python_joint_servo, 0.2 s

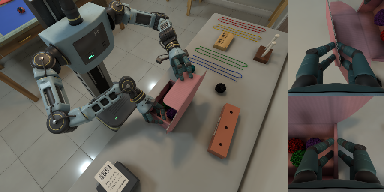R joints 66 35 -68 108 29 -84 155, 599 -108 68, 75 -1 -67, -1 -100 1, 5, tips 19 -11 131, 19 10 131, -19 10 131, -19 -11 131. L joints 60 44 -51 110 -134 38 -159, 616 55 215, 77 -61 -20, -9 20 -97, 0, tips 19 6 131, 19 -8 130, -19 -7 131, -19 7 132. Torso joints 552. Base. Camera 719 -317 688, -35 37 -86, 80 59 -7
right.servo_j([1.158, 0.604, -1.184, 1.887, 0.511, -1.460, 2.710])
right.gripper.move(0.005)
right.move_thumb(0.019, -0.011, 0.131)
right.move_index(0.019, 0.010, 0.131)
right.move_middle(-0.019, 0.010, 0.131)
right.move_ring(-0.019, -0.011, 0.131)
left.servo_j([1.042, 0.761, -0.882, 1.926, -2.339, 0.671, -2.780])
left.gripper.move(0.000)
left.move_thumb(0.019, 0.006, 0.131)
left.move_index(0.019, -0.008, 0.130)
left.move_middle(-0.019, -0.007, 0.131)
left.move_ring(-0.019, 0.007, 0.132)
torso.move(0.552)
base.move(0.000, 0.000, 0.000)

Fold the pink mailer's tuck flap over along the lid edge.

right.gripper.move(0.000)
right.move_thumb(0.019, -0.002, 0.127)
right.move_index(0.019, -0.002, 0.125)
right.move_middle(-0.019, -0.005, 0.125)
right.move_ring(-0.019, 0.002, 0.125)
left.servo_j([1.125, 0.733, -0.864, 1.861, -2.121, 0.787, -2.742])
left.move_thumb(0.019, -0.001, 0.128)
left.move_index(0.019, 0.002, 0.125)
left.move_middle(-0.019, 0.007, 0.125)
left.move_ring(-0.019, -0.007, 0.125)
